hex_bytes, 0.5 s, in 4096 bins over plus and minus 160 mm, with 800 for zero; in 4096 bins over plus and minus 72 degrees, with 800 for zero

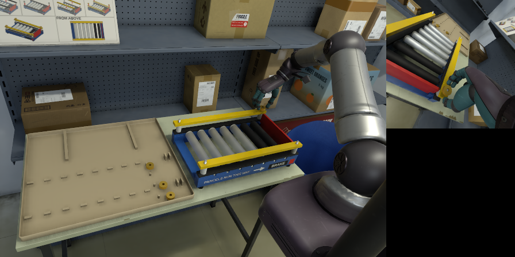R 374 580 998, -1 100 2, -95 0 -32, 34, tips 15 22 124, 24 71 125, 6 71 125, -10 40 66, -22 39 59. Base. Camera 710, 8 59 80, 99 -13 0

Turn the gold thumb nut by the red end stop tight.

7FE8077F97FD7FF67DC3E80086E8007F67DC8057F97C77F6800800800800800800800800800
